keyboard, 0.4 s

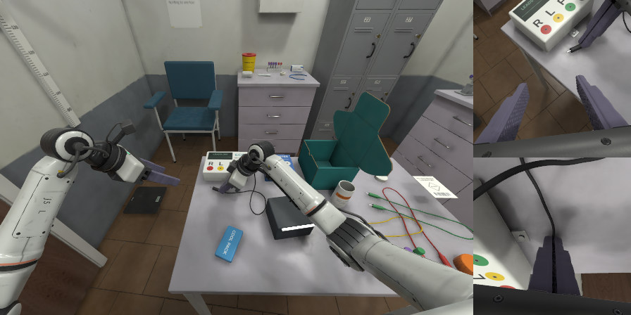R -55 535 438, -49 86 17, -32 0 -95, 2. L -221 400 383, 38 81 46, 77 0 -64, 70. Base. Camera 553, 0 65 76, 100 0 0

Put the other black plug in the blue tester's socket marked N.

R> r3 z26
